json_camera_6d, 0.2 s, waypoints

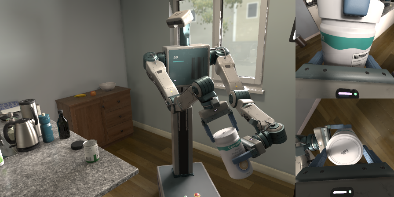R 307 141 879, 42 91 5, -91 42 -3, 95. L 333 235 883, -89 45 -1, -3 -4 100, 94. Camera 617, -6 -96 -28
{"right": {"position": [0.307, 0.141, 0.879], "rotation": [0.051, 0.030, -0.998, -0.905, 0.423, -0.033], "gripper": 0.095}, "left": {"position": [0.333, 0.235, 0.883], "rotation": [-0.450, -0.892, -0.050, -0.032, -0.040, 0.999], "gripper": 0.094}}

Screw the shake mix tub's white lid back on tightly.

{"right": {"position": [0.308, 0.143, 0.879], "rotation": [0.047, 0.030, -0.998, -0.905, 0.425, -0.030], "gripper": 0.085}, "left": {"position": [0.333, 0.234, 0.883], "rotation": [-0.452, -0.891, -0.049, -0.032, -0.039, 0.999], "gripper": 0.084}}
